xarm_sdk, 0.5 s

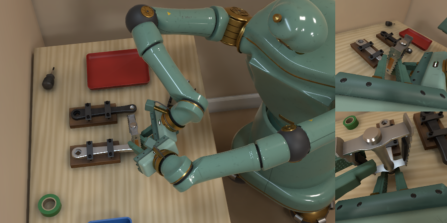R 615 -248 844, 52 -49 -70, -69 -72 0, 18. L 647 -232 901, -18 -91 -38, -98 19 1, 21. Camera 1229 377 2216, -44 -37 -81, -62 78 -2
right.set_servo_cartesian([615.5, -248.5, 844.2, 179.9, -45.5, -43.5])
right.set_gripper_position(140)
left.set_servo_cartesian([646.9, -232.3, 901.2, 178.3, -67.8, -99.2])
left.set_gripper_position(165)

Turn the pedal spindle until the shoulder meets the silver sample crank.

right.set_servo_cartesian([615.7, -250.2, 843.8, 179.1, -45.9, -33.2])
right.set_gripper_position(256)
left.set_servo_cartesian([643.2, -232.2, 899.8, 178.6, -67.6, -95.5])
left.set_gripper_position(149)
